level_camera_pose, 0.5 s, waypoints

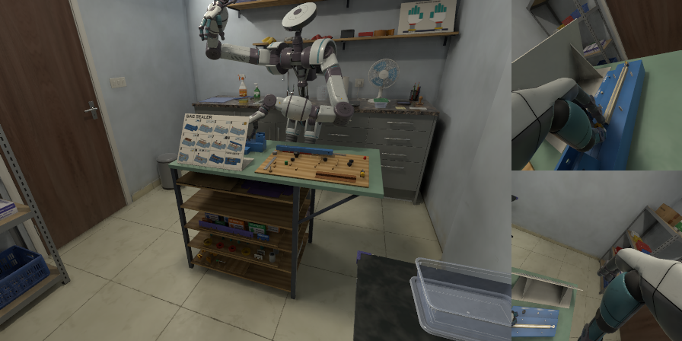R -242 -100 1715, 0 100 0, -63 0 -78, 119, tips 21 -14 152, 30 130 154, 6 130 155. L -55 484 1616, -10 99 -1, 91 10 40, 6, tips 25 -46 153, 35 -74 155, 9 -70 153. Base. Camera 1395, -2 41 91, 100 4 0
R439475679500600500437500422119t500500500i500500500m500500500 L486621654490599499591510540006t500500500i500500500m500500500 B500500500

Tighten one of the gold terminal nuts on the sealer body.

L486621654490599504599510502000t496471489i496518493m500509496
